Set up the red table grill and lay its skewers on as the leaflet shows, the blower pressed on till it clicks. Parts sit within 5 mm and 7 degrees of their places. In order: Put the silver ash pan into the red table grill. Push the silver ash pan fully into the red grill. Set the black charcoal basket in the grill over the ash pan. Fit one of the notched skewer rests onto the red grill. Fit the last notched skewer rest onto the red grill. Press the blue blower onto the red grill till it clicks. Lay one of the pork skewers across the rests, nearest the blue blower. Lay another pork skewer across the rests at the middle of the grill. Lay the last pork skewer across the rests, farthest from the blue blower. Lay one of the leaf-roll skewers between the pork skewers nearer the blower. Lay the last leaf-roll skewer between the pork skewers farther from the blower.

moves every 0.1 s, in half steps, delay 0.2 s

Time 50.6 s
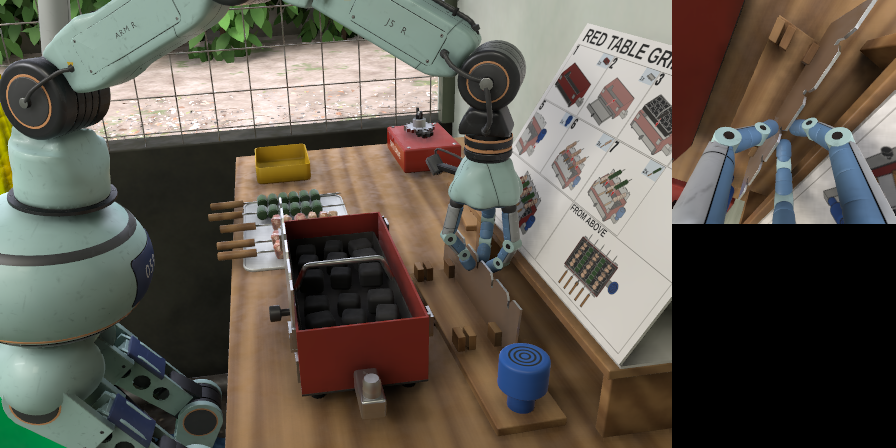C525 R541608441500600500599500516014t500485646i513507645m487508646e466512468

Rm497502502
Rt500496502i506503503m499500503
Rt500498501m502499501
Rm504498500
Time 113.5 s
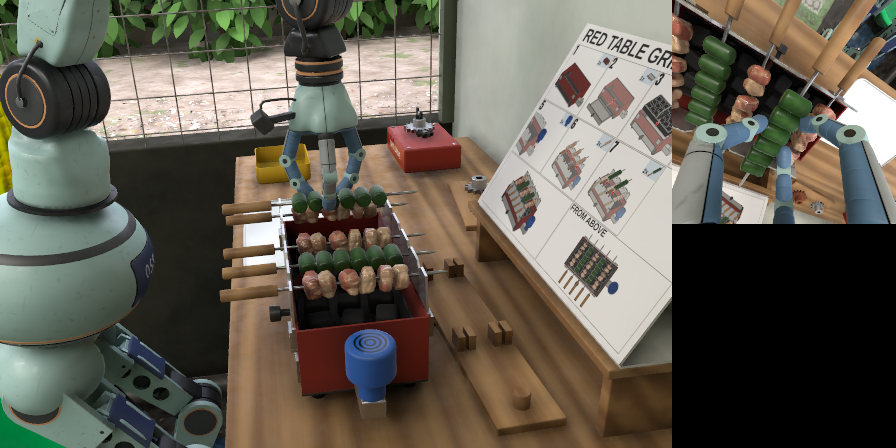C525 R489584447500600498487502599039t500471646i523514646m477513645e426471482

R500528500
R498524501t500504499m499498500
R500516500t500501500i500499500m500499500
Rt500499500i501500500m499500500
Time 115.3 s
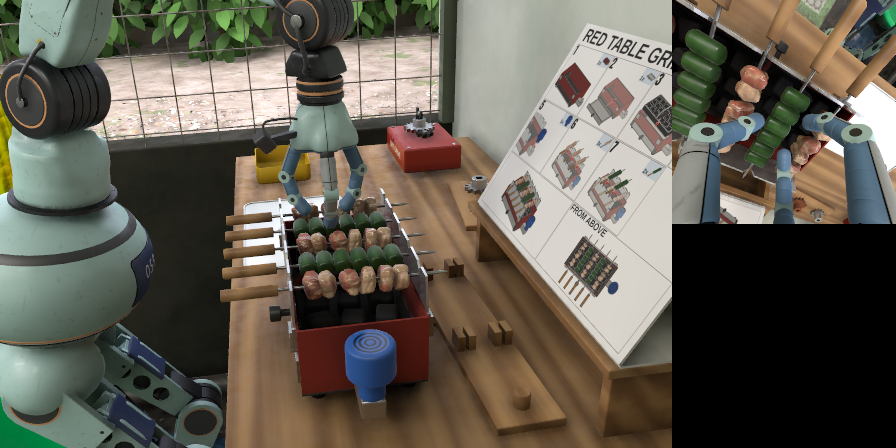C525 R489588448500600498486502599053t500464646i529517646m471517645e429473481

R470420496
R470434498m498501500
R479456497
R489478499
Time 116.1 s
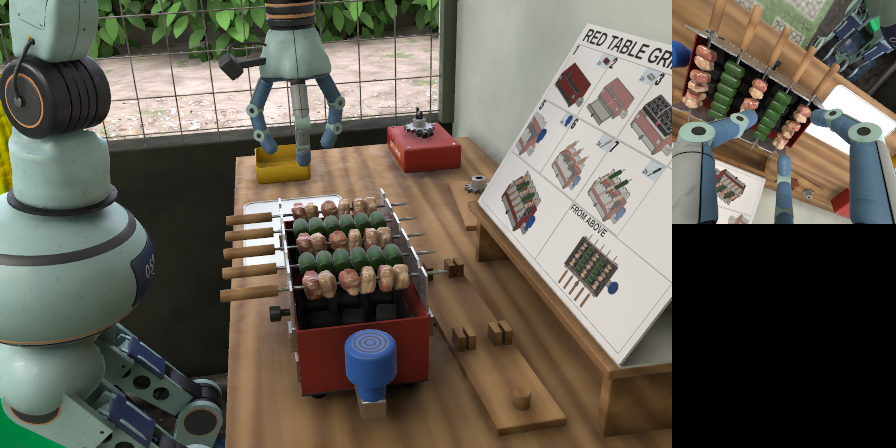C525 R482566447500600498486502599069t500458646i536521647m463521646e413466487

hold
hold
hold
hold
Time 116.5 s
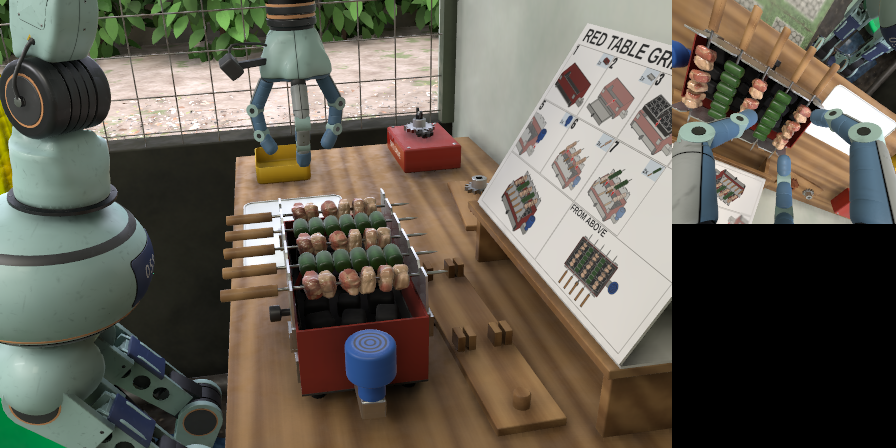C525 R482566447500600498486502599069t500458646i536521647m463521646e414466487

hold
hold
hold
hold
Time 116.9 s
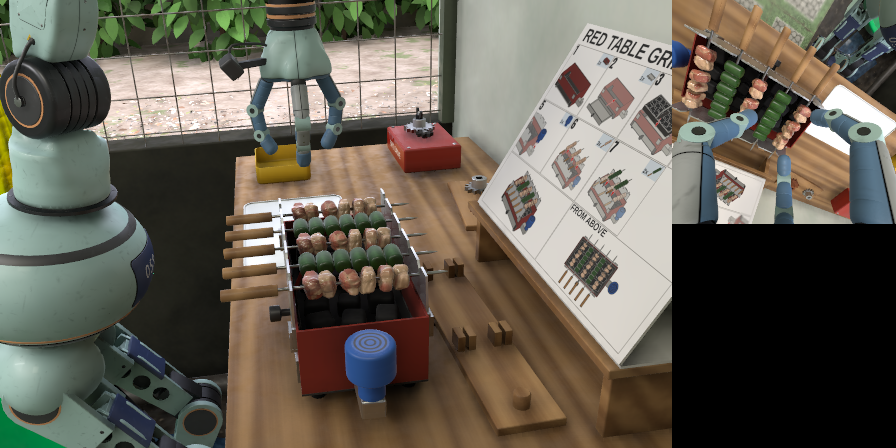C525 R482566447500600498486502599069t500458646i536521647m463521646e414466487

done
